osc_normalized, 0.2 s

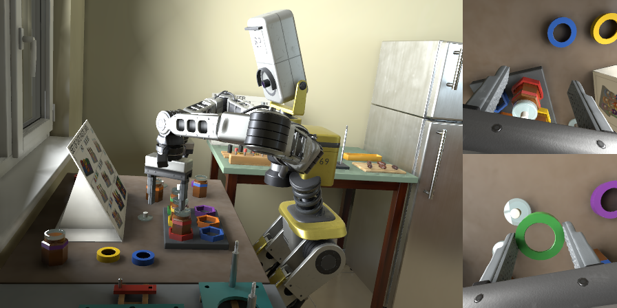R 356 -328 85, 7 -20 -98, -95 -31 0, 56. L 398 236 153, -1 0 -100, 90 -44 0, 74. Base. Camera 438 1290 544, -18 -96 -23, -98 16 10

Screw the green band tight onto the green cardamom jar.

[0.006, 0.248, 0.082, -0.003, 0.000, 0.556, 0.20, 0.178, 0.157, -0.071, -0.001, -0.002, 0.531, -0.35, 0.000, 0.000, 0.000]
